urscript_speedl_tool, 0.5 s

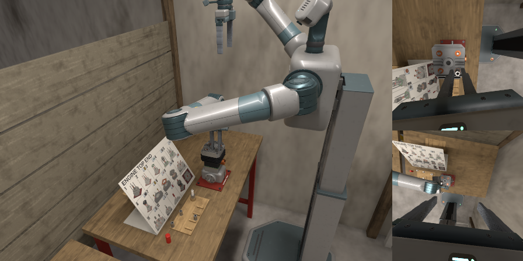R 120 272 1228, 0 100 0, 41 0 91, 128. L 57 738 1080, 0 100 0, 96 0 -27, 23. Base. Camera 977, -3 50 86, 100 6 0

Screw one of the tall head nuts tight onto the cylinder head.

speedl(in_tool([0.000, 0.000, 0.000, 0.00, 0.00, 0.00]), a=5) # right
rq_move(0) # right
speedl(in_tool([0.000, 0.001, 0.000, -0.01, 0.00, -2.05]), a=5) # left
rq_move(209) # left
set_base([0.000, 0.000, 0.000])
